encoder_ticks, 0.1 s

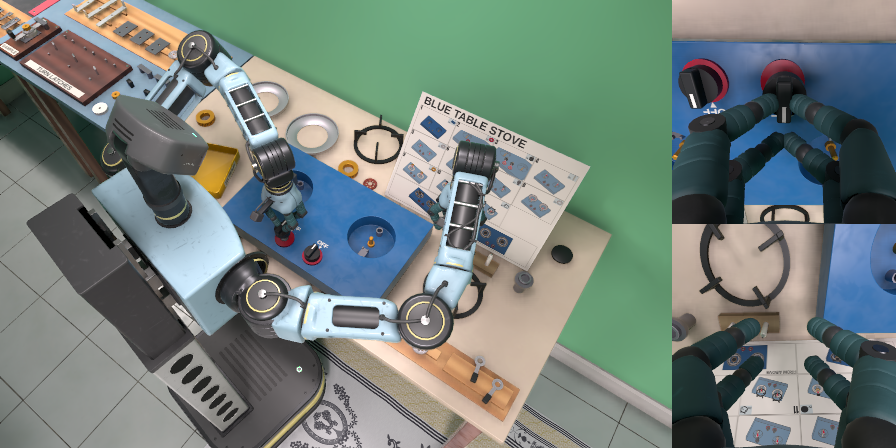R joints 94 58 -75 89 92 -108 -69, 502 -319 167, 0 0 -100, -18 98 0, 36, tips 19 -26 131, 19 26 131, -19 26 131, -19 -26 131. L joints 114 11 -91 119 -68 82 -153, 263 -27 127, 0 0 -100, -18 98 0, 7, tips 19 11 131, 19 -11 131, -19 -5 130, -19 6 130. Torso joints 582. Base. Camera -67 -586 1120, 34 40 -85, 72 -69 -3
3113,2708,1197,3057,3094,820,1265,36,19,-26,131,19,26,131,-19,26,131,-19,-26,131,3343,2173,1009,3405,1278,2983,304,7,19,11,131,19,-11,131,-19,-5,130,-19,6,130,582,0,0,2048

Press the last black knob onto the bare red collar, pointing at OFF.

3113,2708,1197,3057,3094,820,1265,36,19,-27,131,19,27,131,-19,26,131,-19,-26,131,3343,2173,1009,3407,1275,2982,304,0,19,1,126,19,5,123,-19,8,123,-19,-8,123,582,0,0,2048
